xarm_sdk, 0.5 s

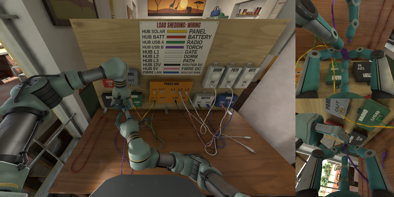R 500 131 226, 91 42 2, -6 17 -98, 24, tips 0 -20 147, 18 10 147, -17 10 146. L 550 142 221, 1 3 -100, -52 86 2, 17, tips 0 19 132, 13 -8 132, -13 -7 131. Base. Head 0 36. Camera 114 1 608, 81 0 -59, 0 -100 0
right.set_servo_cartesian([500.0, 130.6, 226.1, -88.8, 10.1, -64.6])
right.set_gripper_position(146)
right.move_thumb(0.0, -20.1, 146.5)
right.move_index(17.8, 10.2, 147.1)
right.move_middle(-17.3, 9.9, 146.5)
left.set_servo_cartesian([549.9, 141.7, 221.4, 178.6, 1.5, -149.0])
left.set_gripper_position(101)
left.move_thumb(0.0, 19.3, 131.6)
left.move_index(13.2, -8.1, 131.5)
left.move_middle(-12.8, -7.0, 131.0)
base.move(0.0, 0.0, 0.0)
head.move(0.1, 36.0)

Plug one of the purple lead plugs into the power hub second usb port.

right.set_servo_cartesian([513.0, 133.5, 227.0, -88.9, 10.1, -64.2])
right.set_gripper_position(5)
right.move_thumb(0.0, -8.7, 141.5)
right.move_index(2.7, 1.5, 139.1)
right.move_middle(-3.7, 1.9, 139.3)
left.set_servo_cartesian([549.7, 141.5, 221.3, 178.6, 1.5, -149.0])
left.set_gripper_position(11)
left.move_thumb(0.0, 10.8, 126.5)
left.move_index(11.8, -1.8, 128.7)
left.move_middle(-12.3, -1.4, 129.3)
